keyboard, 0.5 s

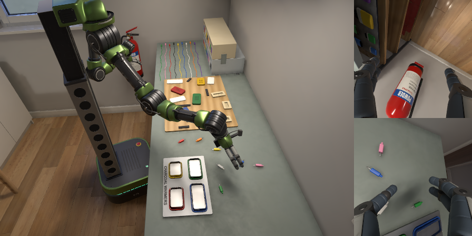R 218 841 635, 45 77 -45, 1 -51 -86, 64, tips 0 -41 145, 12 40 147, -12 40 147. L -429 947 1725, 18 88 45, -89 33 -30, 126, tips 0 75 145, 12 -74 147, -12 -74 147. Base. Camera 1813, -4 67 75, 100 6 0

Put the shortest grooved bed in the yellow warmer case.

R> d49 f2 w133 k9 q44 l1
